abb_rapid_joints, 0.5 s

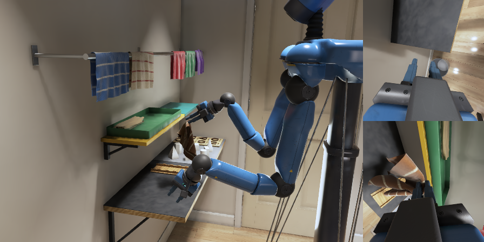R joints -14 10 136 -13 -88 -82, 571 -145 1110, 86 -2 -51, 51 -1 86, 11. L joints 19 1 111 29 -85 -111, 533 256 880, 54 -32 -78, -82 1 -57, 33. Torso joints 667. Base. Camera 213 1439 1468, 24 -95 -22, -97 -25 2
T_ROB_R: MoveAbsJ [-14.1,10.3,135.9,-13.1,-88.0,-81.8], vmax, fine, tool0;
T_ROB_R: g_MoveTo 10.6;
T_ROB_L: MoveAbsJ [18.6,0.9,111.1,28.7,-85.1,-110.9], vmax, fine, tool0;
T_ROB_L: g_MoveTo 33.3;
Set_torso [666.7];
Set_base [0.0,0.0,0.0];

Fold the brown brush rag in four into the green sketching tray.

T_ROB_R: MoveAbsJ [-6.1,15.1,137.6,-6.5,-92.6,-86.6], vmax, fine, tool0;
T_ROB_R: g_MoveTo 0.0;
